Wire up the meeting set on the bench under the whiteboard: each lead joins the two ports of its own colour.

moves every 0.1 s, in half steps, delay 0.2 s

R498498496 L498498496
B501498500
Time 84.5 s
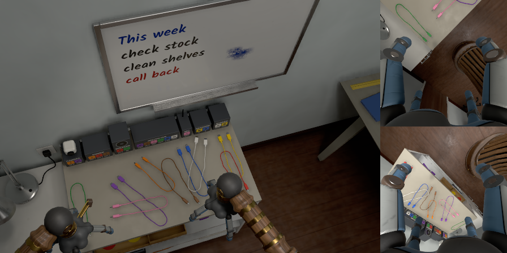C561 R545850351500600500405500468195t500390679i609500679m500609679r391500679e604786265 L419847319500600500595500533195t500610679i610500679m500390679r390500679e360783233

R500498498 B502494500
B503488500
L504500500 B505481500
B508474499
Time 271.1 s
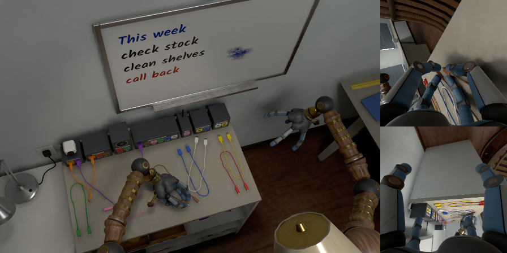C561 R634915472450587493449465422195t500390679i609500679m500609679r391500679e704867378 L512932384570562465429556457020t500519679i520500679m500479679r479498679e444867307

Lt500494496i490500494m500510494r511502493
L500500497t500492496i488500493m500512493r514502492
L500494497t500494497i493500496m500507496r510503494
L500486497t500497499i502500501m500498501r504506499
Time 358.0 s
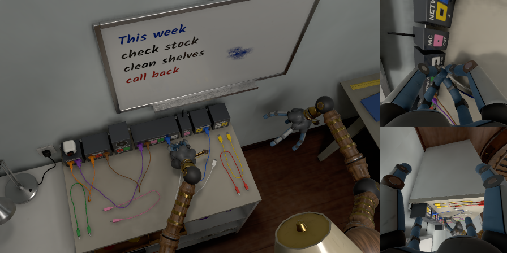C561 R634915472450587493449465422195t500390679i609500679m500609679r391500679e704867378 L503924451476560576588546492010t500520676i504504668m500490672r484492675e492909301

L492502521504488481500t500487493i496496498m500510494r517508490
L492502519503488482500t500485492i494496497m500513492r520508488
L495500511502492487500t500483491i491496495m500515490r522509486
L498498503t500482490i490496494m500517489r524509485
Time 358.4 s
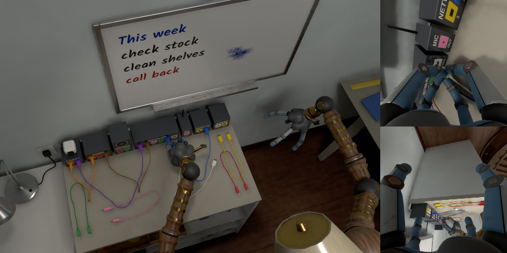C561 R634915472450587493449465422195t500390679i609500679m500609679r391500679e704867378 L502925456477562575594535500010t500519677i504504668m500490672r485491675e492907305

Lt500484491i493496496m500515491r521509488
L498498499t500488493i498496499m499510495r515509492
Lt500487493
hold
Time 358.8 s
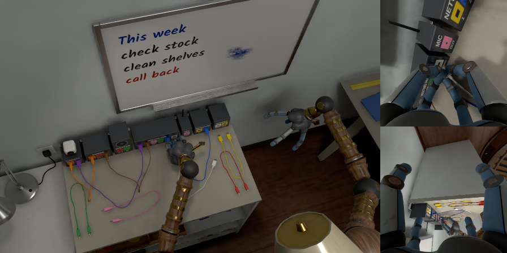C561 R634915472450587493449465422195t500390679i609500679m500609679r391500679e704867378 L502925457478563575595532501010t500519677i503504669m501490673r486491675e492907306

L498498499502498501500i497496499r515509491
L497498505504494501500
L498498510504490501500
L498498510
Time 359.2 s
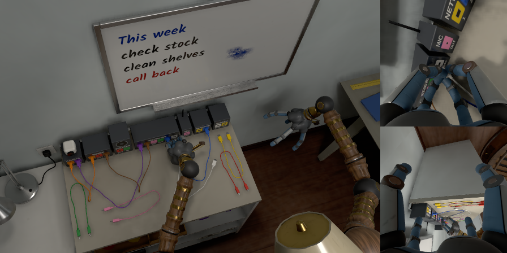C561 R634915472450587493449465422195t500390679i609500679m500609679r391500679e704867378 L501925458475561575594532505010t500520677i503504669m501490673r486491675e493907306

L497498508502498501500
Le491492509
L498498499
hold
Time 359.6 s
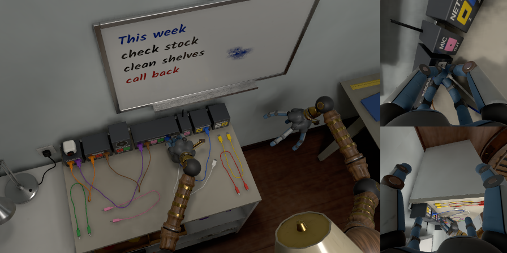C561 R634915472450587493449465422195t500390679i609500679m500609679r391500679e704867378 L501925460473560575594533507010t500520677i503504669m501490673r486491675e492906309

hold
hold
L498500496503500492500
L496500495504500483500
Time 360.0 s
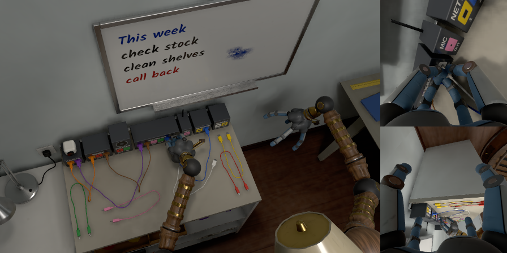C561 R634915472450587493449465422195t500390679i609500679m500609679r391500679e704867378 L501925460473560575594533507010t500519677i503504669m501490673r486491675e492905309

L495498497505500482500
L494498498504500483500
L497500498502500490500
hold
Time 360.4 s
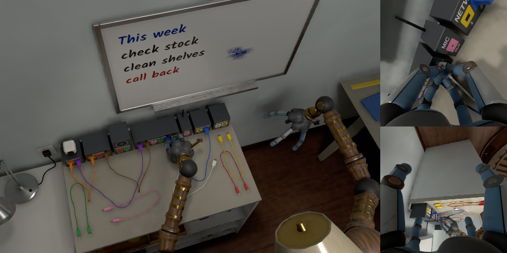C561 R634915472450587493449465422195t500390679i609500679m500609679r391500679e704867378 L500925459480561577597521508010t500519677i503504669m501490673r486491675e493907306

L500498497501500498500
hold
hold
L498498499502502501500t500486493i496496498m499512493r516509491
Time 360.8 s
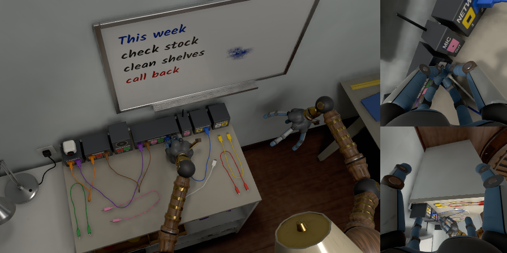C561 R634915472450586493449465422195t500390679i609500679m500609679r391500679e704867378 L500925459482561577598519509010t500519677i503504669m501490673r486491675e493907305

L498498499502504501500
L498498499t500485492r517509490
L499498502
L498498503
